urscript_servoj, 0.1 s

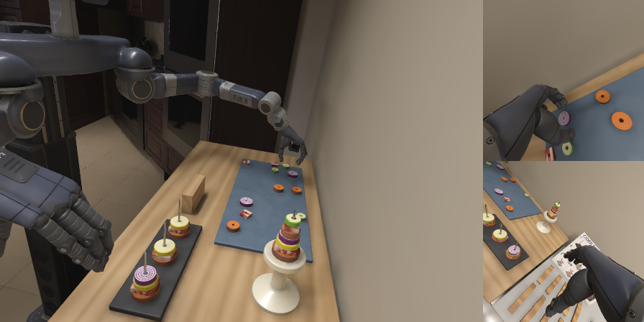R joints 76 82 -42 82 90 -102 -24, 442 -432 273, 0 1 -100, 88 48 0, 96, tips 15 -12 123, 21 106 124, 4 106 125, -13 107 122, -28 104 102. L joints 58 90 -92 69 70 -56 37, 626 420 102, 0 -1 -100, -95 -32 0, 51, tips 15 -14 124, 24 -80 126, 7 -80 126, -10 -41 66, -22 -40 59. Torso joints 583. Base. Camera 717 -625 542, -24 88 -42, 94 32 12
servoj([1.3219, 1.4225, -0.7359, 1.4351, 1.5762, -1.7867, -0.4170]) # right
rq_move(0) # right
set_thumb([0.015, -0.012, 0.123]) # right
set_index([0.021, 0.106, 0.124]) # right
set_middle([0.004, 0.106, 0.125]) # right
set_ring([-0.013, 0.107, 0.122]) # right
set_little([-0.028, 0.104, 0.102]) # right
servoj([1.0188, 1.5639, -1.6092, 1.2115, 1.2149, -0.9813, 0.6410]) # left
rq_move(120) # left
set_thumb([0.015, -0.014, 0.124]) # left
set_index([0.024, -0.080, 0.126]) # left
set_middle([0.007, -0.080, 0.126]) # left
set_ring([-0.010, -0.041, 0.066]) # left
set_little([-0.022, -0.040, 0.059]) # left
set_torso([0.583])
set_base([0.000, 0.000, 0.0000])

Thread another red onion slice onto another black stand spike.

servoj([1.3214, 1.4234, -0.7354, 1.4341, 1.5766, -1.7874, -0.4169]) # right
servoj([1.0107, 1.5072, -1.5905, 1.0621, 1.2435, -0.9236, 0.4845]) # left
rq_move(119) # left
set_thumb([0.015, -0.013, 0.124]) # left
set_little([-0.021, -0.040, 0.059]) # left
